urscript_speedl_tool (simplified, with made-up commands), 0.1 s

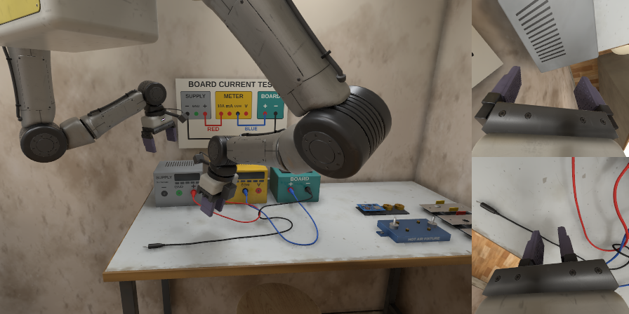R -63 320 674, -25 95 19, 61 0 79, 28. L -256 198 926, 7 98 17, -48 18 -86, 94. Base. Camera 402, 0 26 97, 100 0 0

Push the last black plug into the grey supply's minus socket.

right: speedl(in_tool([0.103, -0.207, 0.031, 0.18, -0.01, -0.58]), a=5)
right: rq_move(180)
left: speedl(in_tool([0.000, 0.000, 0.000, 0.00, 0.00, 0.00]), a=5)
left: rq_move(0)
set_base([0.000, 0.000, 0.00])
